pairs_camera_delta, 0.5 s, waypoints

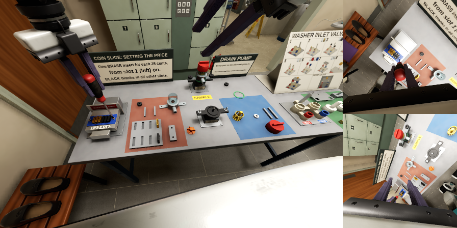R 77 -179 272, -42 17 89, 33 94 -2, 54. L -247 -81 369, -1 63 78, 54 -66 53, 29. Base. Head -13 52. Camera 452, 0 -62 -78

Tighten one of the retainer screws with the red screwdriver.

R: position x=+0 y=+0 z=+1 rotation rx=+0.0 ry=-0.1 rz=-0.1 | L: position x=+2 y=+4 z=+2 rotation rx=+0.0 ry=+43.1 rz=+53.4 grip=-29 | base forward=+0 left=+0 turn_left=+0.0
